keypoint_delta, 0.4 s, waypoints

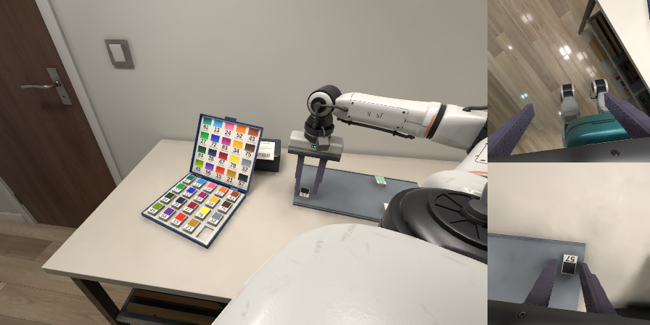R 185 430 490, 0 100 0, -95 0 32, 40. L -236 157 -45, 0 100 0, 57 0 82, 128. Base. Head -55 35. Camera 475, 0 57 82, 100 0 0

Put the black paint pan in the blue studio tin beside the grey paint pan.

R500513500499501500499501500 E500500
